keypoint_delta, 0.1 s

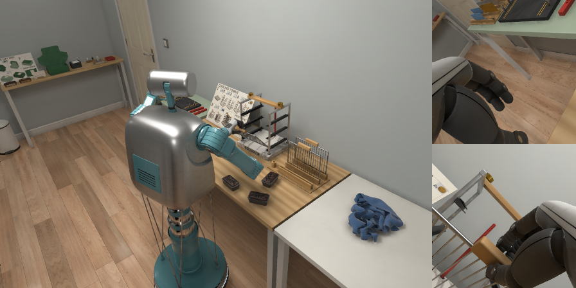R 77 876 1570, 58 65 49, 43 -76 49, 9, tips 16 33 124, 21 57 125, 3 57 125. L -462 904 1928, 0 100 0, 23 0 -97, 40, tips 16 -19 125, 23 -74 125, 6 -74 125. Base. Camera 1871, -4 52 85, 100 8 0

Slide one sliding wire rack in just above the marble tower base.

R493516494506487507498499498t500517495i499488495m501492496 L500500500t500500500i500500500m500500500 B500500500
